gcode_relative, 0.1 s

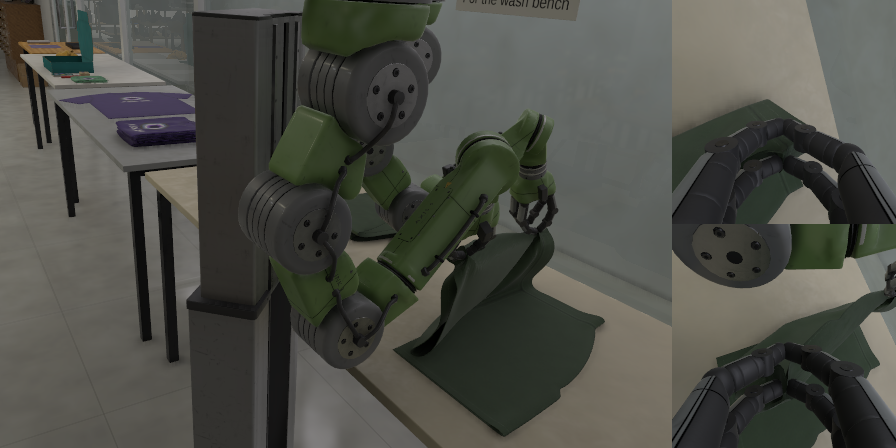R 230 129 1047, -5 63 -77, 82 46 33, 0, tips 18 -4 146, 18 5 147, -18 8 145, -18 -8 145. L 400 458 983, 21 35 -91, 85 41 35, 0, tips 18 4 147, 18 -5 147, -18 -8 145, -18 7 144. Base. Camera 185 -854 1459, -17 91 -38, 98 21 6

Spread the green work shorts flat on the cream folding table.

T1 G91 G1 X4.1 Y-3.8 Z-3.3 A-0.1 B0.5 C0.0 S0.0
T2 G91 G1 X3.7 Y-4.5 Z-0.1 A0.6 B0.7 C0.0 S0.0
